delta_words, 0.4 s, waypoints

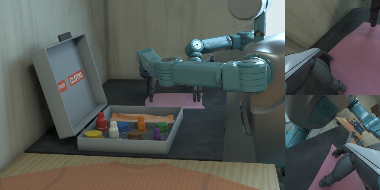R 223 517 1916, 0 100 -1, -12 -1 -99, 88, tips 15 -5 125, 21 98 126, 4 99 125. L 21 517 1938, 0 100 0, -2 0 -100, 88, tips 15 5 125, 21 -98 126, 4 -98 125. Base. Camera 540, -1 25 97, 100 3 0

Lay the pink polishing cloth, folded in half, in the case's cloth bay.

R down 8 tipaway 1 open 1t500501500i500499500m500500500 L down 8 cw 1 close 1t500500500i500500500m500501500 B500500500
